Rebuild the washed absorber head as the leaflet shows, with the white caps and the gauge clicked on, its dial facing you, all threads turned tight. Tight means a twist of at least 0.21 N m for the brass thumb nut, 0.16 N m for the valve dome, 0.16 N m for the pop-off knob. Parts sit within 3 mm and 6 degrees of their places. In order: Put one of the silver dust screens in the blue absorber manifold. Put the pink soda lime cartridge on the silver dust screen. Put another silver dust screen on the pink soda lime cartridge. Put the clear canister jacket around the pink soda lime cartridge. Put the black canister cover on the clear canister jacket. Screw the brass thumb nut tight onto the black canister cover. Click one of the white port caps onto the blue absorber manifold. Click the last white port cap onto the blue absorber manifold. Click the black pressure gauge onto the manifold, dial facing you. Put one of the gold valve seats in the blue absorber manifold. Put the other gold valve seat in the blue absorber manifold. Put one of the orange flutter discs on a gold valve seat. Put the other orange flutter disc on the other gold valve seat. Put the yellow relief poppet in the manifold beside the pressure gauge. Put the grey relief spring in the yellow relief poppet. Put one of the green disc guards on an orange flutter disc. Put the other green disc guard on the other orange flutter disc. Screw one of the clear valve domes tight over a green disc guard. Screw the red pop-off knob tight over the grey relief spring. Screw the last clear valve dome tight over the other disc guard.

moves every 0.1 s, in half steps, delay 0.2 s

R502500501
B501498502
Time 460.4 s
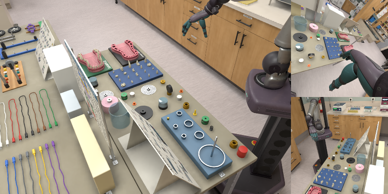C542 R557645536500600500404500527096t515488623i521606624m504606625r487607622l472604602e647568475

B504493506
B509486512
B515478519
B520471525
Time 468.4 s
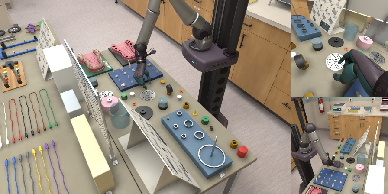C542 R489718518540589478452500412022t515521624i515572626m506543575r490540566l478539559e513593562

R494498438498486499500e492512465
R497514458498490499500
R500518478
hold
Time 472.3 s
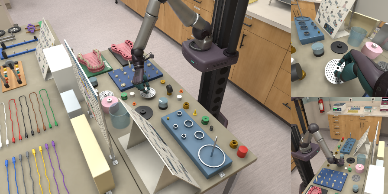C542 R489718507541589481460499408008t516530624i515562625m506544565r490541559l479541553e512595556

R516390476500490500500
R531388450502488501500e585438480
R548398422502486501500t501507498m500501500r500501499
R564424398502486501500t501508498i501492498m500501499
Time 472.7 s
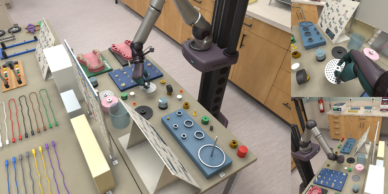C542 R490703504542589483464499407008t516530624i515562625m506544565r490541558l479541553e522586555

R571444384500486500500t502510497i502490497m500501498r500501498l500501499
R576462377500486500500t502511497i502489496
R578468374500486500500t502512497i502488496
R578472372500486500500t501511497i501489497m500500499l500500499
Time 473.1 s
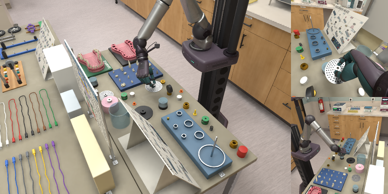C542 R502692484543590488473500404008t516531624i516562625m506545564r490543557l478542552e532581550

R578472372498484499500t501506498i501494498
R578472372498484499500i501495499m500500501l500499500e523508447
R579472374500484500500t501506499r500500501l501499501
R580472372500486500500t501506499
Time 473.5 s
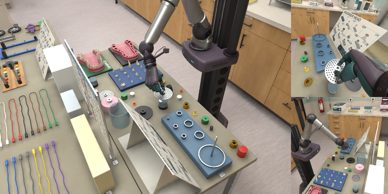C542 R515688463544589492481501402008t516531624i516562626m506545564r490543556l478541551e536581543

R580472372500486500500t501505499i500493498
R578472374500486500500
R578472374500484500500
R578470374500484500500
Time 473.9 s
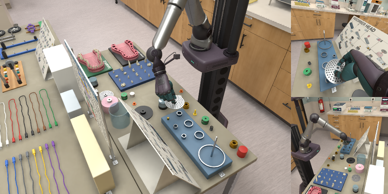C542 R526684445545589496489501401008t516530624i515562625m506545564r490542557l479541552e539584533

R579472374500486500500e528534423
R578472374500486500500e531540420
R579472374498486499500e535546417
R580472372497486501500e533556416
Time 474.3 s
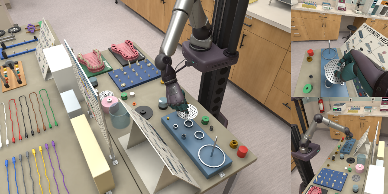C542 R538680424545589501497502400008t516530624i515562625m506545564r490542557l479541552e543589521

R578472374497486501500t501507498i501493498m500499501l500500501
R576476377500488500500t501506498i501494498
R571484386500490500500
R558502411500492500500i501493498
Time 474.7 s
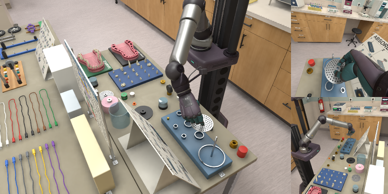C542 R552675401545589505506502400008t516530624i515562625m506544565r490542558l478541553e548599507

R541516439t501508498i501492498m500501499l500500499
R521518469t501509498i501490498r500500499l500501499
R509510488t501511497i502489497m500501499
Rt501512497i502488496m500500499r500501499
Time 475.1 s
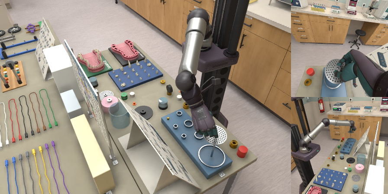C542 R558678390544589506509502400008t516531624i515562626m506545564r490542557l478542552e551609498

Rt501508498i501492497r500501499l500500499
Rt501505499i501495498l501500500
Rm500500501r500499500
Ri501494499r500499501l501499501
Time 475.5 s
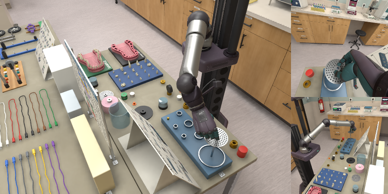C542 R559678390544589506509502400008t516530624i516562625m506545563r490543556l478542551e551610498

hold
R500498504
hold
hold
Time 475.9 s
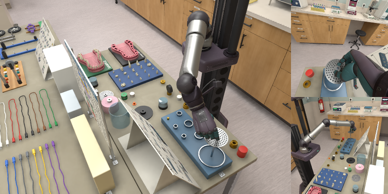C542 R559678390544589506509502400008t516530624i516562626m506545564r490542557l479541552e551610498

R500496504
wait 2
R500500504494498500500
R500502504487498499500
R500504504
R499506504
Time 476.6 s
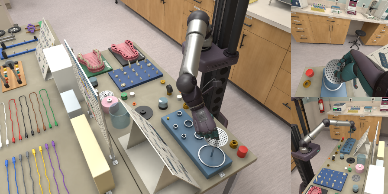C542 R559678390544589505509500400008t516530624i516562626m506545564r490542557l479541552e551609499

R501508503
R501510503
hold
Rt500508498i500493498m500500501
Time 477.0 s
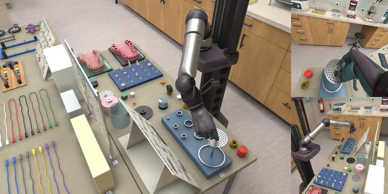C542 R558679390545589501510496401008t516530624i516562626m506545564r490542557l479541552e549608499

Rt500509498i501491497m499500500l500501500
Rt500510498i501490497m500500499r500501499
Rt501512497i502489497l500501499
Rt501514496i502488496
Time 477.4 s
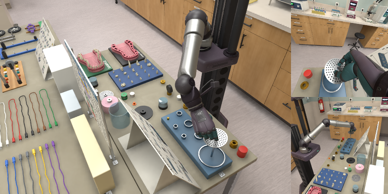C542 R558680390545589501510496401008t517530624i515561625m506545564r490542557l478541552e549609499

R505502504
R505496504i502487496
R505490504
R505486504r499500499
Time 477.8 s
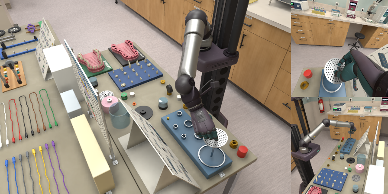C542 R558680390545589501510496401007t517531624i516561625m507545563r490543557l478542551e549609499

R503486503t501511497i502489496
Rt500507498i501493498
Rt500505499i500495499r500500501
Rm500500501l501499501
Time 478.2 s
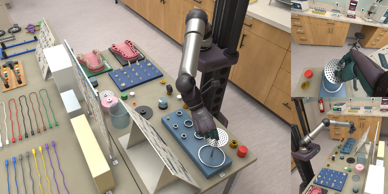C542 R558678390545589501510496401007t516531624i516561625m507545563r489543556l478542551e550608499

Ri501494498
Rr500499501
R501496503499500502500
R503498503498500510500
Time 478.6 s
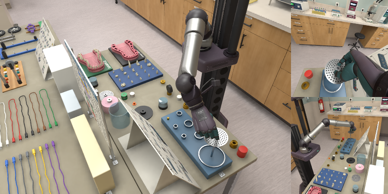C542 R558678390545589501510496401008t516530624i515562625m507545564r490543557l479541552e550608499

R505498504498500516500
R505502504498498516500
R503504503
R501504503
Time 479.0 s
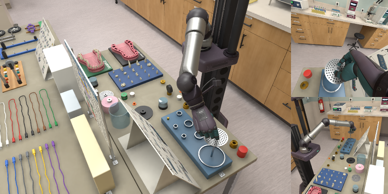C542 R559678391539592501510496401008t516530624i516562625m507545564r490542558l479541552e552606500

R501506503
hold
R499500504
R499500502
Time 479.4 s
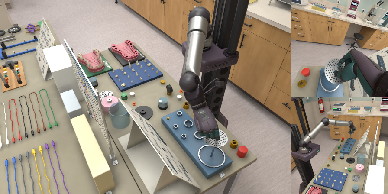C542 R558679390537593501511496401008t516530624i516561625m507545564r490542558l479541552e552606500

hold
R502498501
R504498501
R506498502
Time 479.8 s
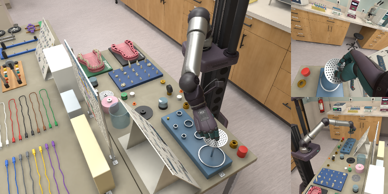C542 R558679390537593501511496401008t516530624i516561625m507545564r490542558l479541552e552607500

hold
R504498506
Rt501507499i500495499m500500501l500500501
R502500507
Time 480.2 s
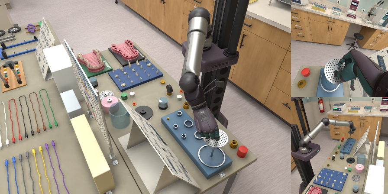C542 R559679390537593501511496401008t516530624i516561625m507545564r490542558l479541552e552606500

R500500506
R499500504
R497500501t501506498i501491498
Rt501507498i501490497m500500499r500501499l500500499
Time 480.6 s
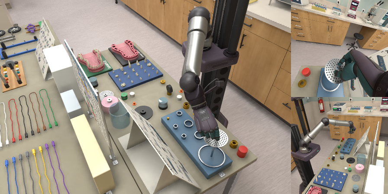C542 R559679391537593501511496401007t516531625i515563626m507545565r490542558l478541553e552606500

R502500501t501509497i502489496l500501499
R504502501t501505498i501494498
R503504503l501500500
R503504503m500500501
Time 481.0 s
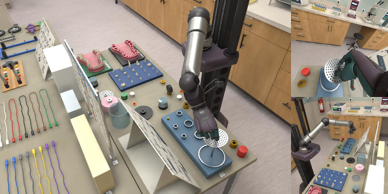C542 R558679390537593501511496401007t516531624i515561625m507545564r490543557l478542552e552607500

Rt501507498i501493498
Rt500509498i501492498m500500499
Rt500510498i501490497r500500499l500500499
Rt501511497i502489496
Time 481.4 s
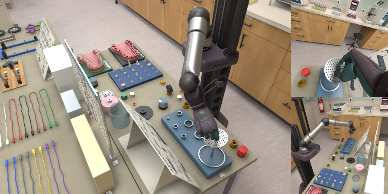C542 R558680390537593500511496401008t517531624i515562625m507544564r490543557l478541552e552607500

Rt501513497i502487496
R503500503t501514496
R503494503
R503490503t501513496
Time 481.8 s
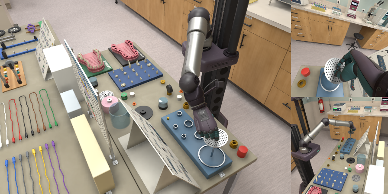C542 R558680390537593500511496401007t516531624i515561625m507544563r490543556l478541551e552607500

R503486503
R501484503t500508498i501491497m500501499l500501500
Rt501505499i501494499m500501500
R501492503m500500501r500500501l501500501
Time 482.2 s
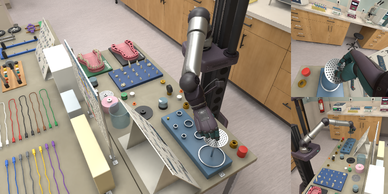C542 R559679390537593501511496401007t516531624i515562625m507545563r490543556l478541551e552606500

Rm500499502
Rt500506499i501494498
hold
hold
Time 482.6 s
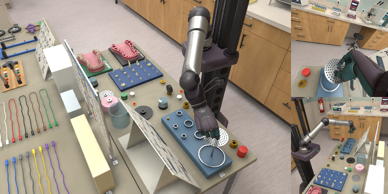C542 R559678390537593501511496401008t516530624i516562626m507544564r490543557l479542552e552606500

R503498503498500510500
R503500503497500518500
R505502504497498518500
R503504503
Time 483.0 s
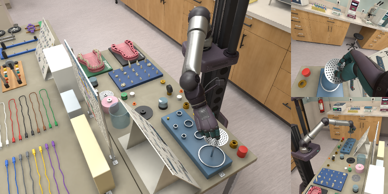C542 R559678390534594500511496401008t516530625i516562625m507544564r490543557l479542552e554605500

R501506503500500504500
R501506503
R499504504
hold
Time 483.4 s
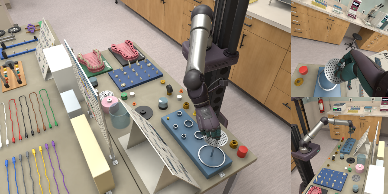C542 R559679390529596500512496401008t516530625i516562625m507544564r490543557l479542552e555604500

R499500502
hold
R503498499
R504498500
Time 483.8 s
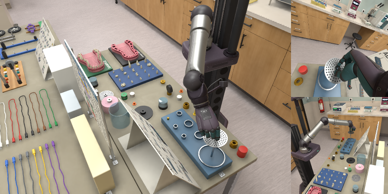C542 R558679390529596500512496401008t516530625i516562625m507544564r490543557l479542552e555605500

R506498502
R507500505
R506500507
R503500508
